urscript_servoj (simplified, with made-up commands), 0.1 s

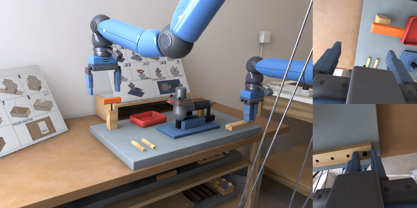R joints 0 -12 101 0 -89 1, 361 -217 62, 0 0 -100, -3 -100 0, 24. L joints 14 29 74 0 -103 -16, 589 343 203, 0 0 -100, -3 -100 0, 94. Torso joints 845. Base. Camera -310 746 419, 79 -56 -27, -57 -82 2
right: servoj([0.0055, -0.2016, 1.7603, -0.0003, -1.5606, 0.0201])
right: rq_move(189)
left: servoj([0.2468, 0.5044, 1.2975, 0.0041, -1.8044, -0.2742])
left: rq_move(0)
set_torso([0.845])
set_base([0.000, 0.000, 0.0000])

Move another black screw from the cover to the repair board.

right: servoj([0.0000, -0.2004, 1.7896, -0.0004, -1.5912, 0.0256])
set_base([0.000, 0.000, -0.0001])
